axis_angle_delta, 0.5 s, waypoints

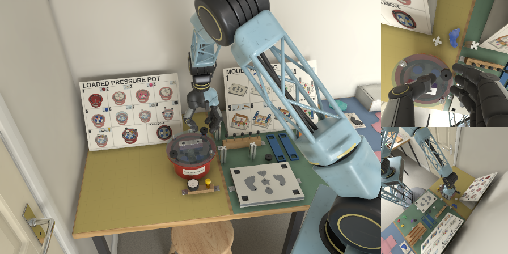R 653 -312 163, -1 0 -100, -67 -75 1, 43, tips 0 -32 176, 30 26 177, 0 35 178, -30 25 177. Camera 137 536 974, 43 -64 -64, -85 -53 -4

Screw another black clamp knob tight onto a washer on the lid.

position: -0.3 0.0 0.0; rotation: 0.01 0.00 1.00 57.2; gripper: 4.1; thumb: 0.0 -0.2 0.0; index: 0.0 0.4 0.1; middle: 0.0 -0.4 0.0; ring: 0.0 0.5 0.1
